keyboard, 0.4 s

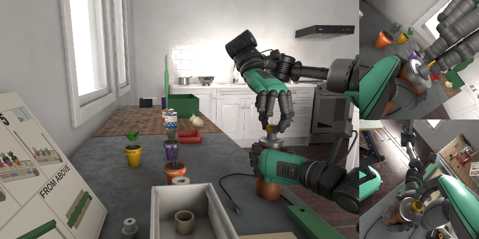R 214 125 530, 1 100 -3, 38 -3 -92, 24, tips 15 28 124, 24 67 125, 6 67 125, -10 42 56, -22 42 51. L 219 192 571, 11 3 99, 99 0 -11, 10, tips 15 -33 123, 21 -62 124, 4 -53 123, -12 -59 122, -27 -65 109. Base. Camera 299, 0 20 98, 100 1 0

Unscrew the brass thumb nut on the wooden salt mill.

R> k1 e46 z6 thumb 0 -4 0 index 0 1 0 middle 0 1 0 ring 0 -1 4 little 0 -1 3 L> x10
